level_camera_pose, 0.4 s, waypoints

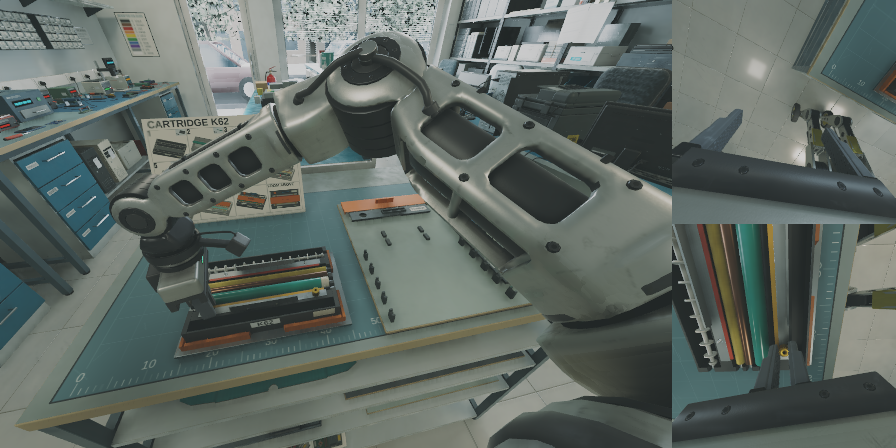R -225 365 245, 0 100 0, 39 0 -92, 13. L -478 207 14, 0 100 0, 91 0 42, 110. Base. Head -25 37. Camera 427, 0 60 80, 100 0 0
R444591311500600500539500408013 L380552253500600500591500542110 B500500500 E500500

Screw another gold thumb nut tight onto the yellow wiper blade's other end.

R444591312500600500539500408009
